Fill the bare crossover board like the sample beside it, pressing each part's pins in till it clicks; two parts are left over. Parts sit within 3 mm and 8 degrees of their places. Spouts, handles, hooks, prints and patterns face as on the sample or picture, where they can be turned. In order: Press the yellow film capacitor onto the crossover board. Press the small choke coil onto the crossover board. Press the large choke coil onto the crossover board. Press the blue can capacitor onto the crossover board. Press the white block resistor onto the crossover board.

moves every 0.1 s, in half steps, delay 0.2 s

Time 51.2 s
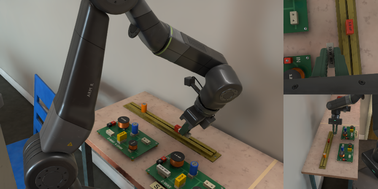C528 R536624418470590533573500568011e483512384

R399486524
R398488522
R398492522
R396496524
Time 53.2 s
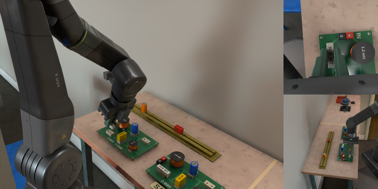C528 R478628431470590533573500568011e450505370

R500518500
R499518498
R499518498
R499518498
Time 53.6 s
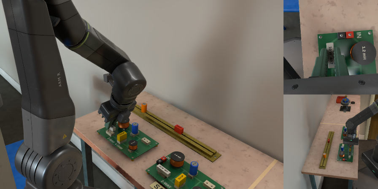C528 R478631431471590533573499568011e452506373

R500520503
R498524504
R497522505
R497526505499500498500
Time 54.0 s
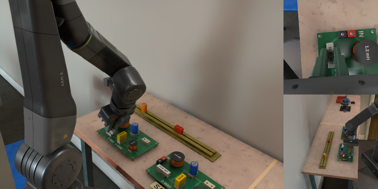C528 R478634431470589533573499568011e454506376

hold
hold
R498518504
R500510503500500500515
R500506503
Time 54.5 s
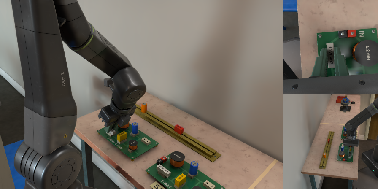C528 R478634431470589533573500568011e454506376

R500502503
R500502503502500499500
hold
hold
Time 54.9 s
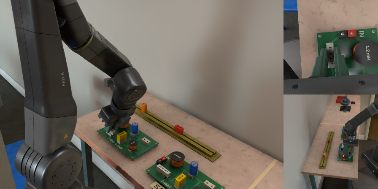C528 R478634431470589533573500568011e454506376

hold
hold
R499500498
hold
